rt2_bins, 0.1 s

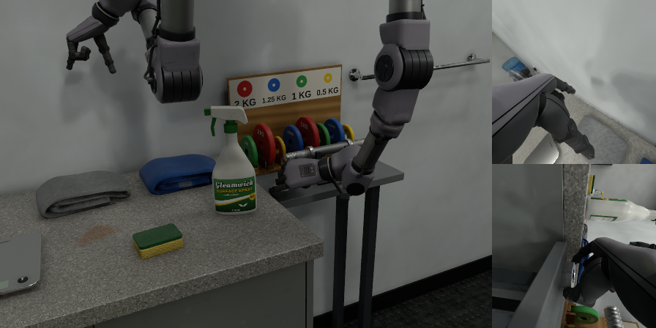R 273 -65 12, 83 19 -52, -10 98 18, 25, tips 14 21 124, 23 76 125, 5 44 63, -12 42 56, -28 40 51. L 471 381 368, 13 4 -99, -44 -89 -10, 72, tips 15 12 123, 26 -105 125, 5 -43 74, -11 -40 66, -27 -38 60. Base. Camera -740 446 529, 86 -35 -36, -39 -92 -5

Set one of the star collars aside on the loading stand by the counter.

0 128 128 128 128 128 128 228 126 115 134 129 141 136 128 128 128 128 128 128 128 128 128 128 128 128 128 128 128 65 128 128 128 128 128 128 128 128 128 128 128 128 128 128 128 128 128 128
